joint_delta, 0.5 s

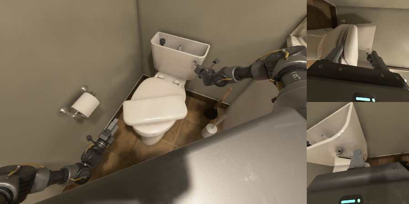R joints 66 55 -118 80 12 -49 -48, 638 -557 185, 78 -41 -47, -57 -79 -24, 0. L joints 36 25 -123 72 63 -1 -40, 473 84 90, 71 -70 -11, -5 -20 98, 85. Torso joints 548. Camera 114 -22 815, 50 -18 -85, -34 -94 0

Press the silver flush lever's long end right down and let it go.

R583588517669421436478544 L499499501498500500500500 T501
